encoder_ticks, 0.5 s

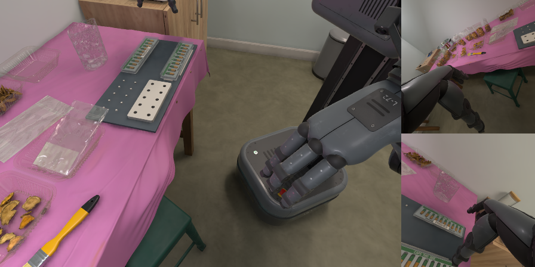R joints 54 108 -67 138 51 -72 103, 496 -385 911, 3 -2 -100, 72 -70 3, 71, tips 17 -13 122, 29 105 124, 6 44 75, -13 40 66. L joints 10 20 3 144 19 -115 17, 449 274 935, 0 0 -100, -100 0 0, 96, tips 17 13 122, 29 -106 123, 6 -107 125, -18 -107 121. Torso joints 556. Camera 652 367 1206, -24 -58 -78, -93 37 1
2660,3274,1285,3613,2633,1224,3221,71,17,-13,122,29,105,124,6,44,75,-13,40,66,2167,2270,2081,3684,2264,737,2245,96,17,13,122,29,-106,123,6,-107,125,-18,-107,121,556

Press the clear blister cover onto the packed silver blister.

done
